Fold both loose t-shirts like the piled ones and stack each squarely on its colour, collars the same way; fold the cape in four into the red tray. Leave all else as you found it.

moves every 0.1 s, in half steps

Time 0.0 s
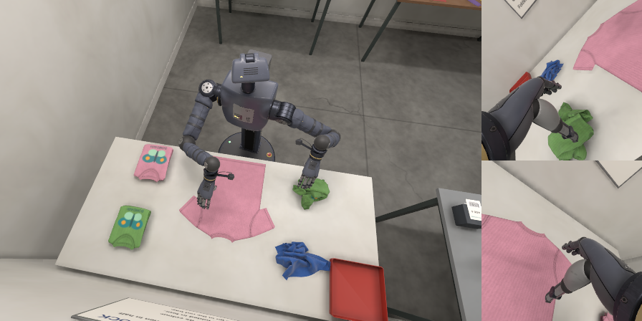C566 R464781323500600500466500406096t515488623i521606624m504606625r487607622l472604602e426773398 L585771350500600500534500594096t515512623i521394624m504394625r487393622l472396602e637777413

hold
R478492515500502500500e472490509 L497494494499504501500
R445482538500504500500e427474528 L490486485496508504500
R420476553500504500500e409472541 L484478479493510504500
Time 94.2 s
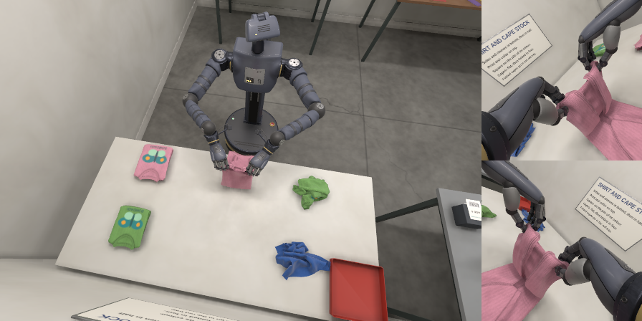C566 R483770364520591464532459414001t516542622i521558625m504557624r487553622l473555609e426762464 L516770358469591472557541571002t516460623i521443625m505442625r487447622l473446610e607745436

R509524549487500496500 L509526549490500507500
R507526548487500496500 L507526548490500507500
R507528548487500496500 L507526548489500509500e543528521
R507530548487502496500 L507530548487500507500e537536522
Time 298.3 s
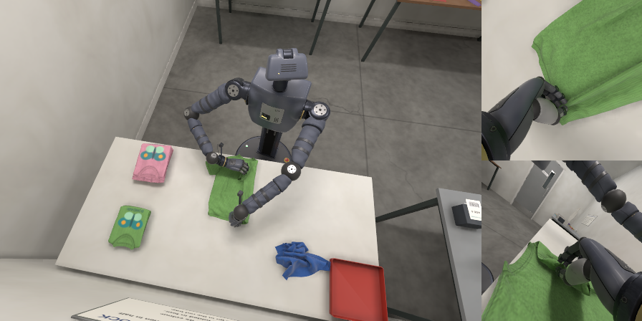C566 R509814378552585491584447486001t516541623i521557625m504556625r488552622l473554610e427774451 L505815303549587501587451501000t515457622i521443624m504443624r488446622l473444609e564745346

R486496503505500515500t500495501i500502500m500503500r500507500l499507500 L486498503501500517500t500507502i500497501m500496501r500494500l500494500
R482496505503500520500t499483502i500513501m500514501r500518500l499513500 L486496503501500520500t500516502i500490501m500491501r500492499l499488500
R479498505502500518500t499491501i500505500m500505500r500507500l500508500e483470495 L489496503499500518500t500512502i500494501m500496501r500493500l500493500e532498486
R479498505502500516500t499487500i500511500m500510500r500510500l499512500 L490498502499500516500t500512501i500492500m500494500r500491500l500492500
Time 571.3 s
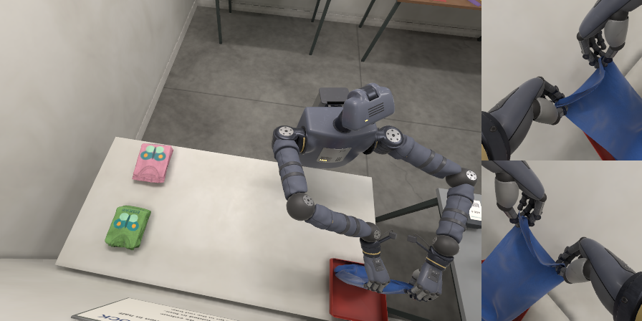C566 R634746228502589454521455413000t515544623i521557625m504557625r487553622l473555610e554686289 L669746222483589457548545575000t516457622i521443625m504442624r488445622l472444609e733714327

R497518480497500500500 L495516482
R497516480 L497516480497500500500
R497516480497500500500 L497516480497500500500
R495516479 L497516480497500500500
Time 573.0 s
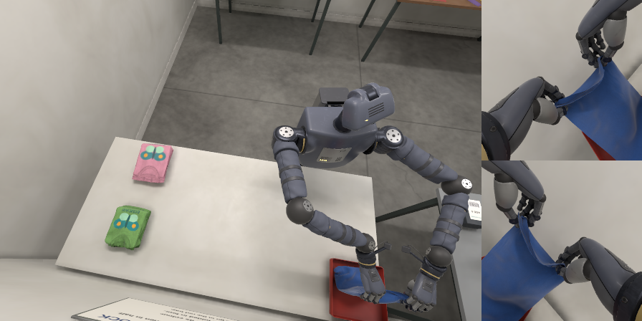C566 R633753218501587451521452415000t515544623i521557625m504557625r487553622l473555610e555693287 L667753213483587454548548573000t516457622i521443625m504442624r488445622l472444609e729717320

R502474516503500500500 L502472516503500500500
R502466521 L502466521
R504466523503500500500 L504466523503500500500
R503468520503500500500 L505468521503500500500
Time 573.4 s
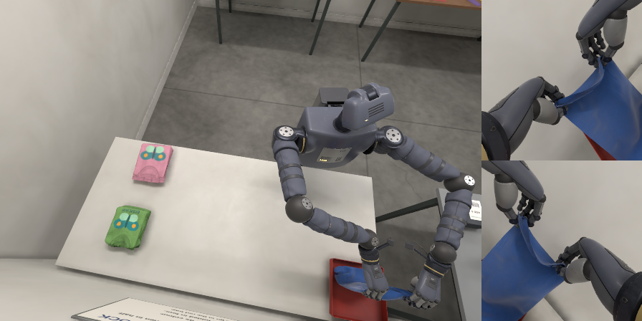C566 R633747222502588452521453414000t515544623i521557625m504557625r487553622l473555610e554689288 L668747217483588455548547574000t516457622i521443625m504442624r488445622l472444609e731714323

R503468520503500500500 L502468521503500500500
R503470520503500500500 L503470520503500500500
R502470521503500500500 L503470520503500500500
R504470523503500500500 L502470521504500498500
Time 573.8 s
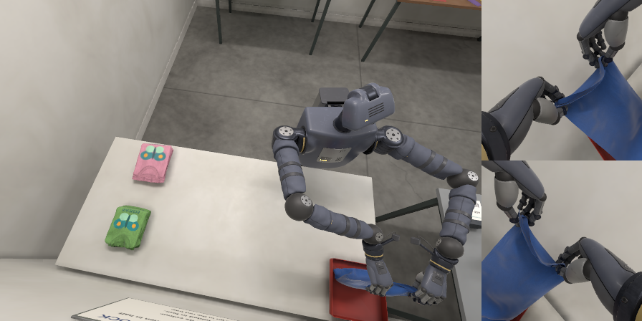C566 R634741227502589454521455413000t515544623i521557625m504557625r487553622l473555610e553685289 L668741221483589457548545575000t516457622i521443625m504442624r488445622l472444609e733712326

R502470521503500500500 L502470521
R504472523504500498500 L502470521503500500500
R502472521 L504472523503500500500
R504474523503500500500e500476508 L504472523503500500500
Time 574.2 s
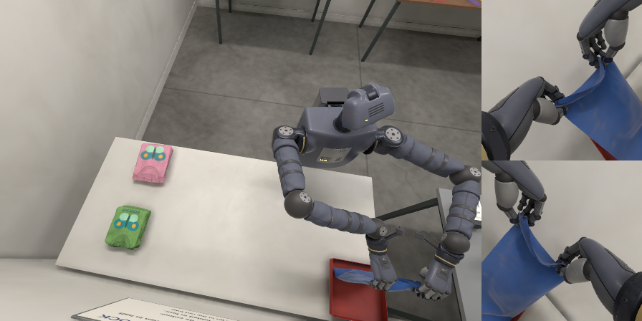C566 R635735231502590456521457412000t515544623i521557625m504557625r487553622l473555610e551681291 L669734226484590459548544576000t516457622i521443625m504442624r488445622l472444609e735709329

R505472521503500500500 L504474523503500500500
R505472524503500500500 L504474523503500500500
R504474523503500500500 L504474523504500498500
R504474523503500500500 L504472523
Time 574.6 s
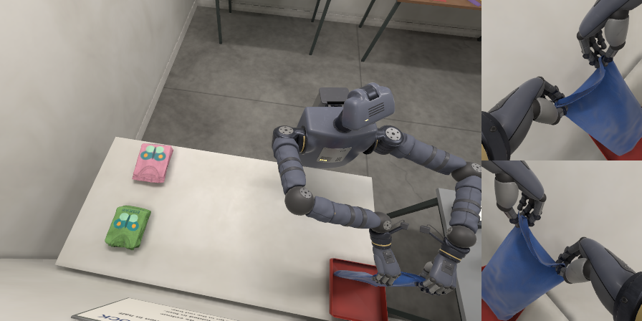C566 R636729236502591458521458411000t515544623i521557625m504557625r487553622l473555610e551676292 L670729231484591461548541577000t516457622i521443625m504442624r488445622l472444609e736707331

R504472523504500498500 L501472523503500500500
R502470524 L504472523504500501500
R504470525503500500500 L505470524
R505472524503500500500e500478511 L504470525503500500500
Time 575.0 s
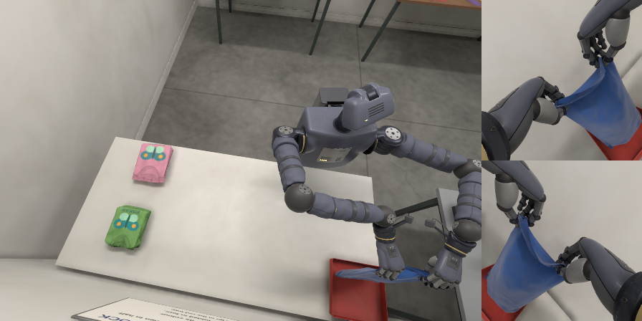C566 R637723241503592460520460410000t515544623i521557625m504557625r487553622l473555610e551673294 L671723236484592463548540578000t516457622i521443625m504442624r488445622l472444609e738706334

R505470524503500500500e502478513 L502470524504500498500
R504472525504500498500e499482510 L504472525e506486511
R502476524e500484508 L504474525503500500500e506486514
R502478524503500500500 L504478525503500500500
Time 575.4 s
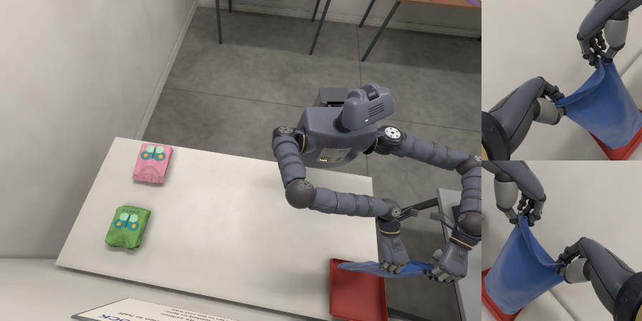C566 R638717247504592462520462410000t515544623i521557625m504557625r487553622l473555610e551669296 L672717241485592465548538579000t516457622i521443625m504442624r488445622l472444609e739703337

R504482525504500501500 L504482525504500498500
R505486524 L505486524
R505492524503500500500 L504492523503500500500
R502496516 L500496514
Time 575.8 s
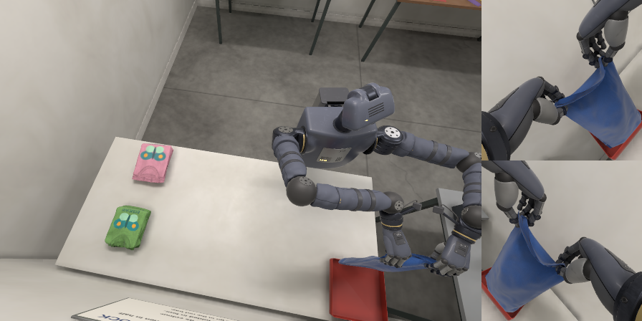C566 R638714252503593464520464409000t515544623i521557625m504557625r487553622l473555610e551667298 L673714246485593467548536580000t516457622i521443625m504442624r488445622l472444609e740703340

hold
L500500500
hold
hold
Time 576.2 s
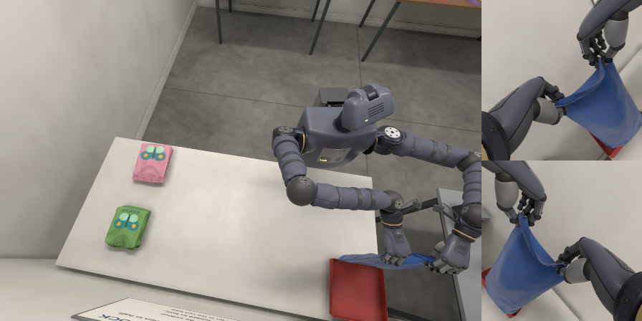C566 R638714253503593465520465409000t515544623i521557625m504557625r487553622l473555610e551666298 L673714247485593467548536580000t516457622i521443625m504442624r488445622l472444609e740703341

hold
hold
R501498501 L500498500
hold
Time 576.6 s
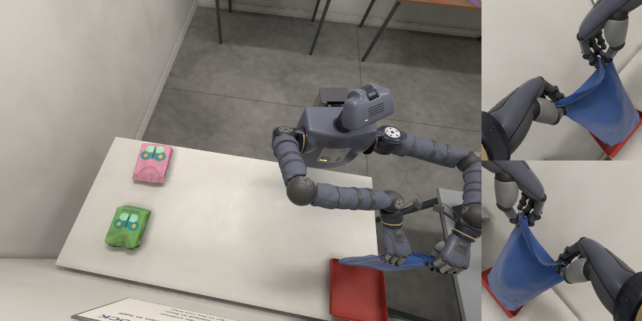C566 R639714253503593465520465409000t515544623i521557625m504557625r487553622l473555610e551666298 L673714247485593467548536580000t516457622i521443625m504442624r488445622l472444609e740703341

hold
hold
R502504513501500499500 L500504514501500499500
R504510525 L502508527503500500500
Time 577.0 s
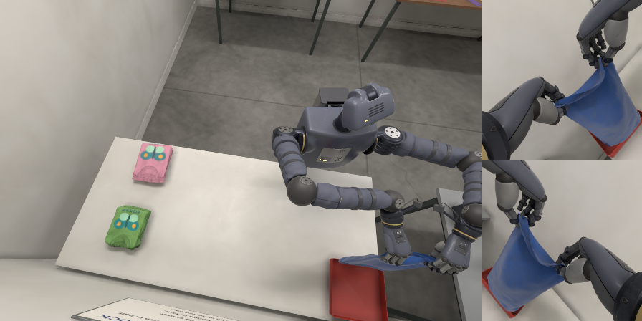C566 R639714254504594465520465408000t515544623i521557625m504557625r487553622l473555610e551666298 L673714248486594468548535580000t516457622i521443625m504442624r488445622l472444609e740703341

R504514528503500500500 L505514530
R504516523 L504518523503502500500
R502520507 L502520507
R497522492 L498520490500500500500
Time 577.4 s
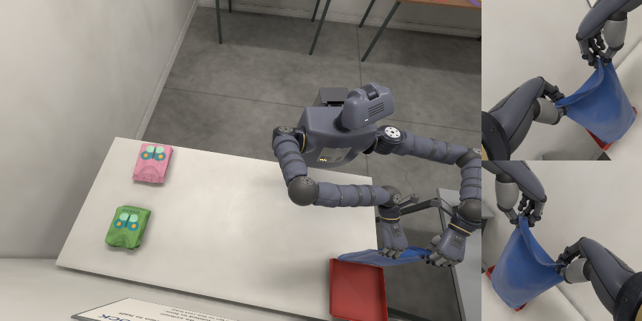C566 R640717258504594466520466408000t515544623i521557625m504557625r487553622l473555610e552667297 L674717253485594469549534580000t516457622i521443625m504442624r488445622l472444609e742704345

R495522479500500500500e500508494 L495522479
R495522470e498508496 L494522472497500500500
R495520470497500500500 L493522469
R495520470 L495520470
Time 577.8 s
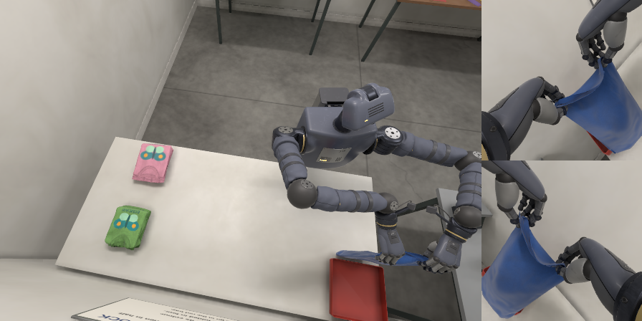C566 R639722253504594465520465408000t516544623i521557625m504557625r487553622l473555610e552670296 L672722247485594468549535580000t516457622i521443625m504442624r488445622l472444609e741705342

R494516472497500500500 L496516472497500500500
R494516475497500500500 L494514475
R494512475496500502500 L495512476497500500500
R495512476496500502500 L495512476496500502500
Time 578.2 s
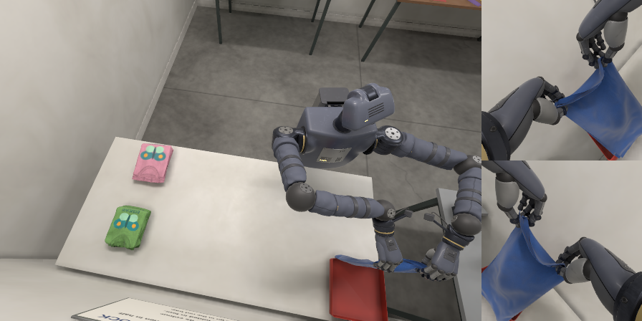C566 R638726247503593463520464409000t515544623i521557625m504557625r487553622l473555610e552673294 L672726241485593467549536579000t516457622i521443625m504442624r488445622l472444609e739706338

R496512477496500499500 L495512476496498502500
R496512475496500499500 L495512476496500499500
R495512473496500502500 L496512475496500499500e492498485
R495514476496500502500 L496514475496500502500e492500485
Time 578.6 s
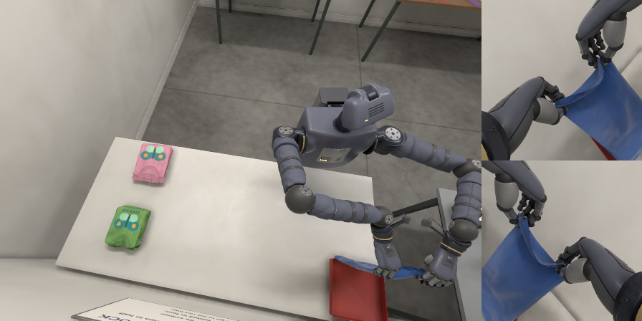C566 R637728241503592461520461410000t515544623i521557625m504557625r487553622l473555610e551675293 L671728236485592464549538579000t516457622i521443625m504442624r488445622l472444609e738707334

R496516477 L495514476496500502500e492504485
R495516476497500500500 L495518476497500500500e492504485
R494518475497500500500 L495518476497500500500
R496520475497500500500 L496518475496500502500
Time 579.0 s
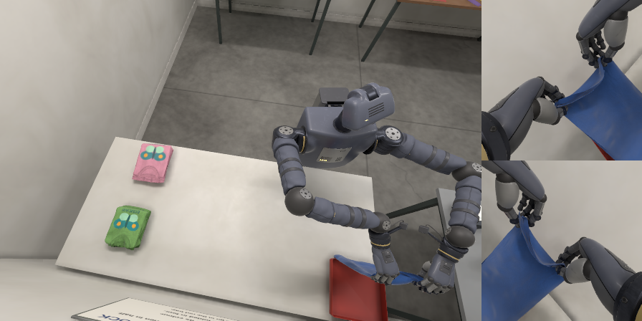C566 R636732236503591459521459411000t515544623i521557625m504557625r487553622l473555610e552678292 L670732230484591462548541578000t516457622i521443625m504442624r488445622l472444609e736707331

R496520475494500500500e506510497 L495520476496500502500
R495520476 L496522475496500502500
R495520476497500500500 L495522476496500499500
R494520478497500500500 L496520477496498499500
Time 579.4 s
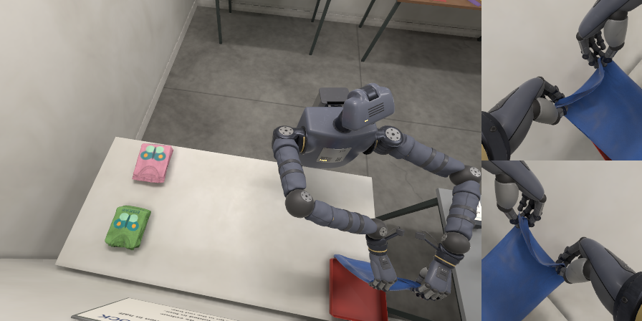C566 R635736230502590456521457412000t515544623i521557625m504557625r487553622l473555610e552681291 L669736224484590459548543576000t516457622i521443625m504442624r488445622l472444609e734710328

R497514486497500500500 L497512486
L498504496
hold
hold
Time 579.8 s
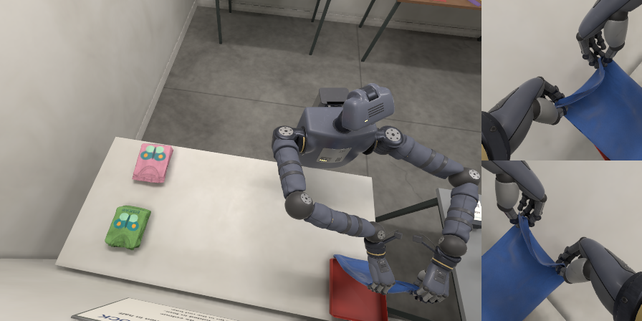C566 R635738228502589455521456413000t515544623i521557625m504557625r487553622l473555610e553683290 L669738222484590458548544576000t516457622i521443625m504442624r488445622l472444609e733710326

hold
hold
hold
hold
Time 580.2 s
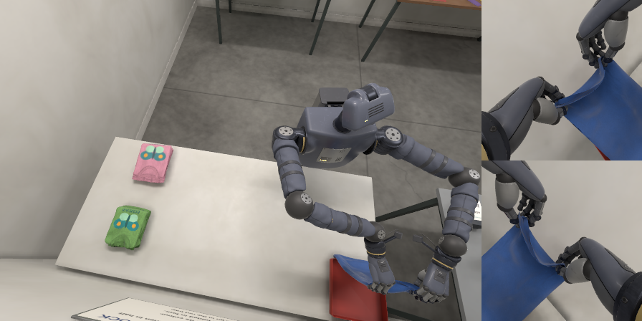C566 R635738228502589455521456413000t515544623i521557625m504557625r487553622l473555610e553683290 L669738222484589458548544576000t516457622i521443625m504442624r488445622l472444609e733710326

hold
R500496494 L500496494
R498492487499500501500 L500492489499502501500
R498492484 L498492484
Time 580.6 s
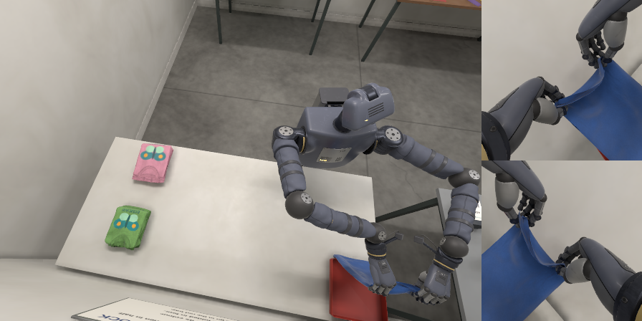C566 R635737226502589455521455413000t516544623i521557625m504557625r487553622l473555610e553683290 L669737221483589458548545576000t516457622i521443625m504442624r488445622l472444609e733710326

R498492484497500500500 L501492484497500500500
R500492486 L500492486
R501492487497500500500 L500490486
R501490487 L498490487499500501500
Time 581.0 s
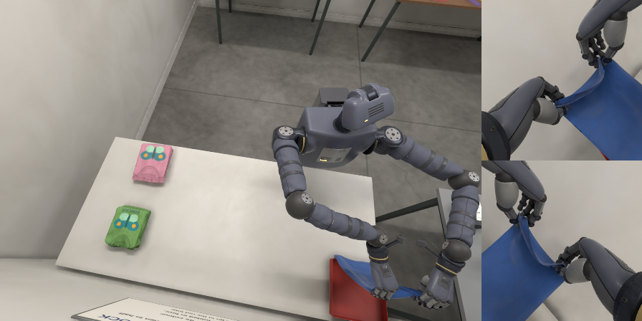C566 R635736223502588453521454414000t516544623i521557625m504557625r487553622l473555610e553683290 L668735218483589457548545575000t516457622i521443625m504442624r488445622l472444609e732710323

R500492486 L500492486497500500500
R500492486497500500500 L500492486497500500500
R500492486 L500492486
L500494492
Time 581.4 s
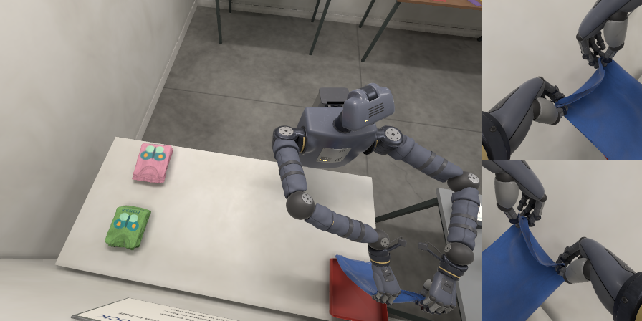C566 R634734220502588452521453414000t516544623i521557625m504557625r487553622l473555610e554683290 L668734215483588456548547574000t516457622i521443625m504442624r488445622l472444609e730710322

hold
hold
hold
L500500500
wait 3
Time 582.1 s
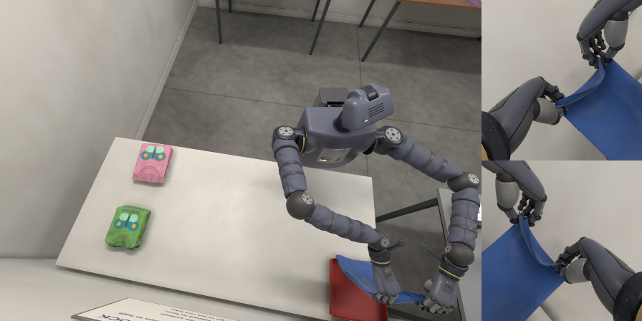C566 R635734220502588452521453414000t516544623i521557625m504557625r487553622l473555610e554683290 L668734214483588456548547574000t516457622i521443625m504442624r488445622l472444609e730710321

R497504489e506498500 L497504489
R495510476 L495510479497500500500
R495514473499500501500 L495514473
R495516476497500500500 L496516475
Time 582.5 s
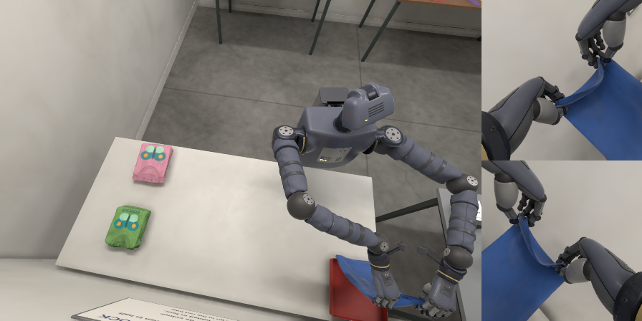C566 R634736216501588452521453414000t516544623i521557625m504557625r487553622l473555610e555684290 L668736211483588455548547574000t516457622i521443625m504442624r488445622l472444609e728711319

R495516482 L497516480
R495516487 L497516489497500500500
R498516493 L498516493
R500518497499500501500 L500518497
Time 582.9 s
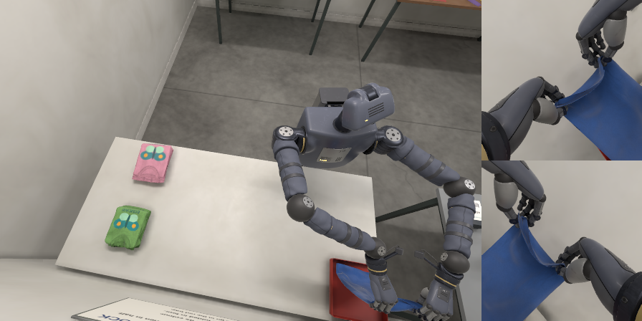C566 R633739213502587451521452415000t515544623i521557625m504557625r487553622l473555610e555688289 L667739207483587454548548573000t516457622i521443625m504442624r488445622l472444609e726713317

R500520497 L500520497
R500522497 L499522499
R499524499499500499500 L499522499e499504499
R499526499 L499524499499500501500e500500500
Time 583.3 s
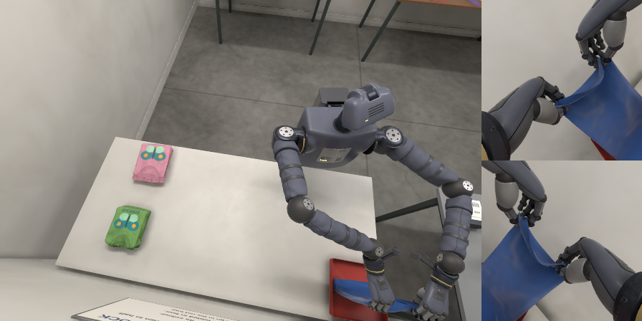C566 R633744213501587450521451415000t515544623i521557625m504557625r487553622l473555610e556691288 L667744207483587454548548573000t516457622i521443625m504442624r488445622l472444609e726714316

R499524499 L499524499e499506499
R500526500499500501500 L500526500
R500528500e507510498 L500528500
R500530500 L501530499
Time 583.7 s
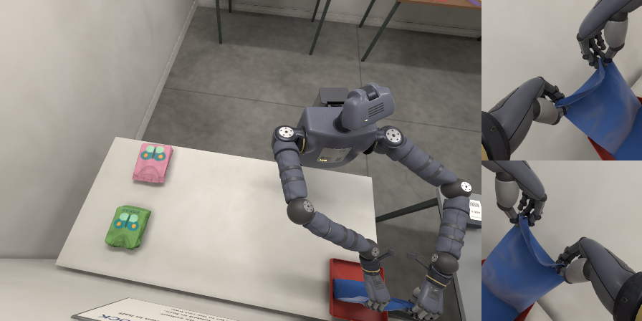C566 R633750212501586450521451416000t515544623i521557625m504557625r487553622l473555610e556694287 L667750207482587453548549573000t516457622i521443625m504442624r488445622l472444609e726716316

R500528500 L499530499
R500532500 L500532500499498499500
R499534499 L500534500
R500532500 L500532500499500501500
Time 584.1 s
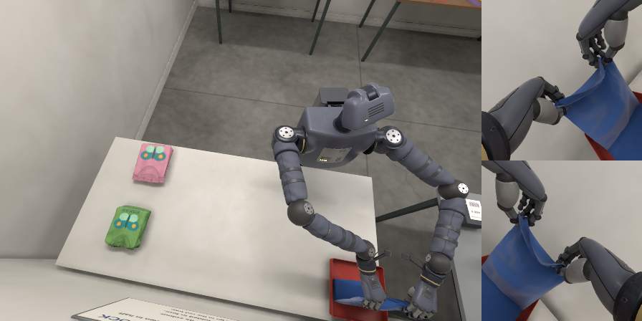C566 R633757212501586450521451416000t515544623i521557625m504557625r487553622l473555610e557698287 L667757206483586453547549573000t516457622i521443625m504442624r488445622l472444609e725719316

R500520500 L499520501
hold
hold
hold
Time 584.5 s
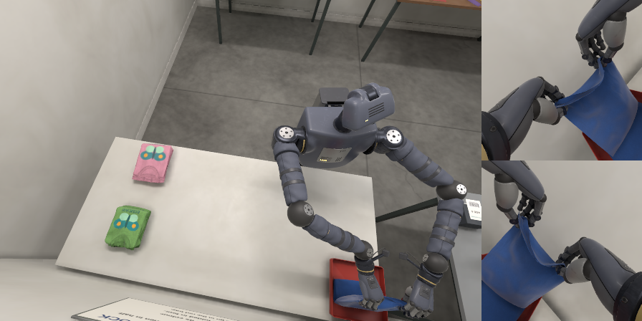C566 R633759212501586450521451416000t515544623i521557625m504557625r487553622l473555610e558700287 L667759206482586452547550573000t516457622i521443625m504442624r488445622l472444609e725720316

R499500501
hold
hold
hold
hold
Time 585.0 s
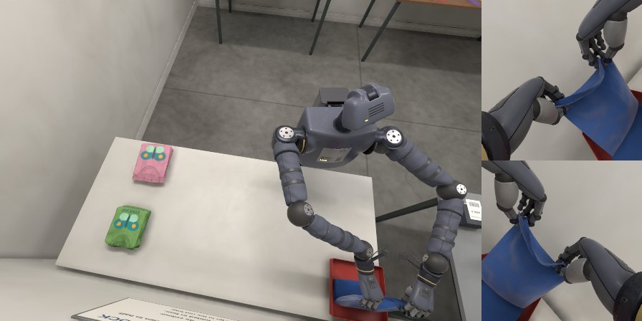C566 R633759212501586450521451416000t515544623i521557625m504557625r487553622l473555610e557700287 L667759206482586452547550573000t516457622i521443625m504442624r488445622l472444609e725720316

hold
R500496500 L500496500
R500484503e501486501 L501484501501500499500
R500470506e500474503 L500470506
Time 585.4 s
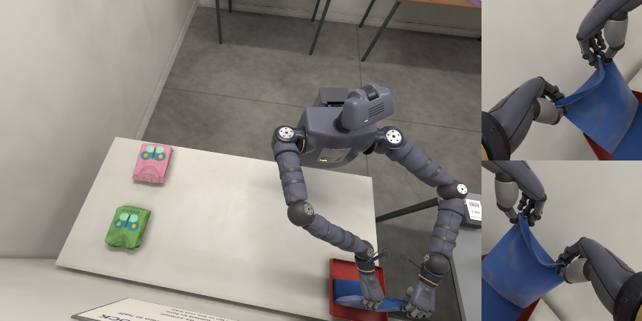C566 R633757212501586450521451416000t515544623i521557625m504557625r487553622l473555610e557699287 L667757207483587453547549573000t516457622i521443625m504442624r488445622l472444609e725720316

R500462508501500499500 L500464508
R502462510 L502462510503500500500
R502464510503500500500 L502464510
R503466511 L500464511
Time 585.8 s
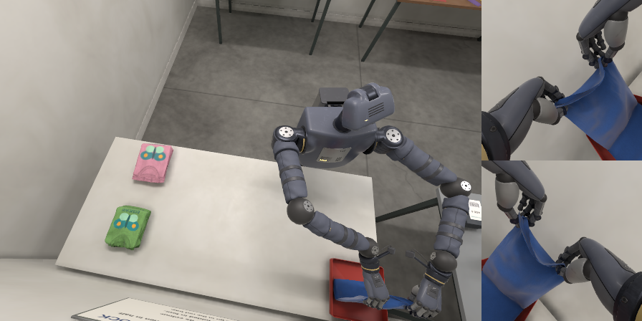C566 R633750214501587451521452415000t515544623i521557625m504557625r487553622l473555610e556694287 L667749209483587454547548574000t516457622i521443625m504442624r488445622l472444609e727717317

R500466511 L502466513
R502466513503500500500 L502466513503500500500
R502466516e497474506 L502466513
R500466514e499470507 L500468514503500500500
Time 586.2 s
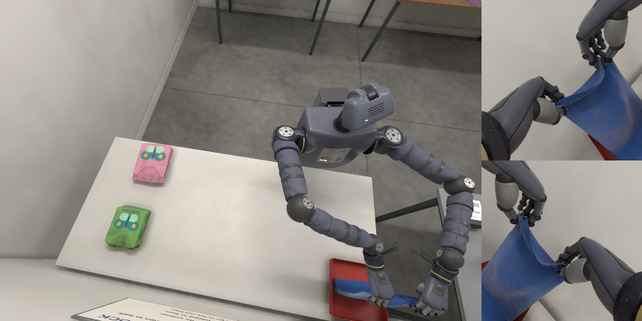C566 R634742217501588452521453414000t515544623i521557625m504557625r487553622l473555610e555689288 L668743211483588455547547574000t516457622i521443625m504442624r488445622l472444609e728714319

R502468516 L502468516
R502468516503500500500 L503466517503500500500
R503468517 L502470518
R503470517503500500500 L502470516501500499500e509480508
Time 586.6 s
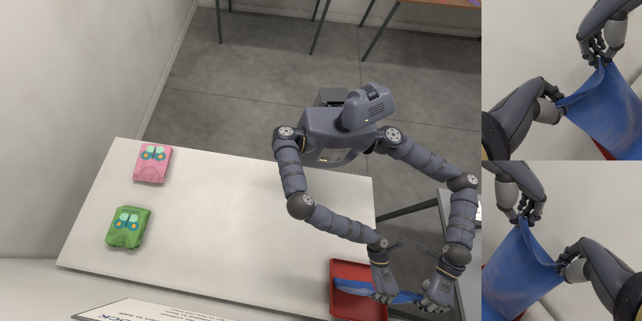C566 R635736221501588453521454414000t515544623i521557625m504557625r487553622l473555610e554684290 L668736215483589457547546575000t516457622i521443625m504442624r488445622l472444609e730711321

R502472518 L503470517501500499500
R502470518501500499500 L502470518503500500500
R503470520503500500500 L502472518
R503472520503500500500e500476508 L502470518
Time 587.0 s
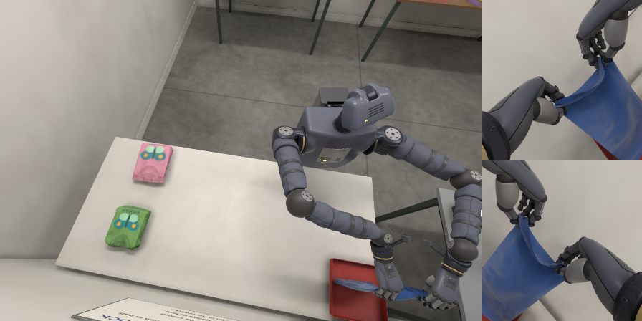C566 R635729225502589455521456413000t515544623i521557625m504557625r487553622l473555610e553680291 L669730219484589458548545576000t516457622i521443625m504442624r488445622l472444609e732708323

R503470520503500500500 L505470521503500500500
R505470521503500500500 L504470523
R504470523504500498500 L502470524504500498500
R502470524 L504468525504500498500
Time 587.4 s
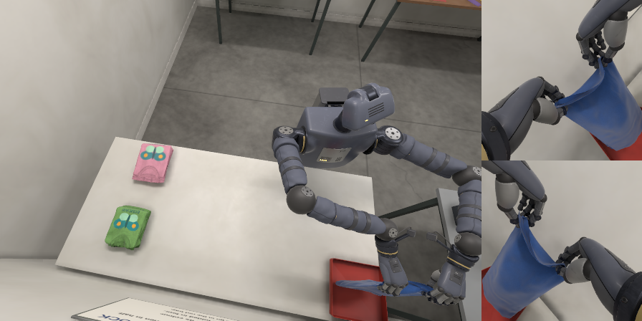C566 R636723229502590457520458412000t515544623i521557625m504557625r487553622l473555610e553676293 L670723224484590460548543577000t516457622i521443625m504442624r488445622l472444609e733705326

R502468527503500500500 L504466525
R504468528503500500500 L504468528503500500500
R505470530503500500500 L504470531
R505474532503500500500e500476511 L507474531504500498500
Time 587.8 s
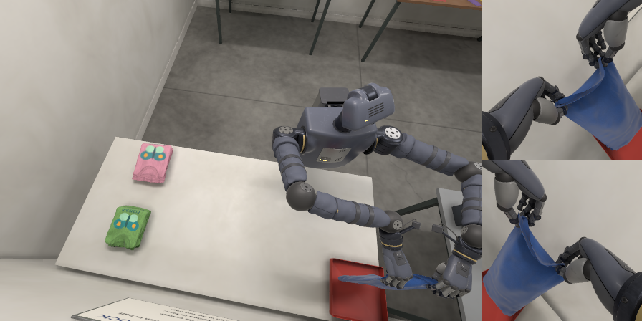C566 R637717236502591459520459411000t515544623i521557625m504557625r487553622l473555610e552672295 L671717230485591461548541578000t516457622i521443625m504442624r488445622l472444609e735703330

R505478532503500500500e502476513 L504478531
R507480531504500498500 L504480531503500500500
R505486532 L505486532504500501500
R504490528503500500500 L505490530
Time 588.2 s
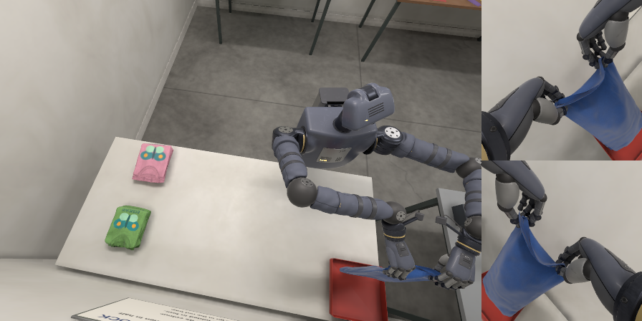C566 R638713243503592461520461410000t515544623i521557625m504557625r487553622l473555610e552668297 L672713237484592464548539579000t516457622i521443625m504442624r488445622l472444609e737702333

R502496518 L503496517503502500500
L500498506
L499500499501500499500
hold
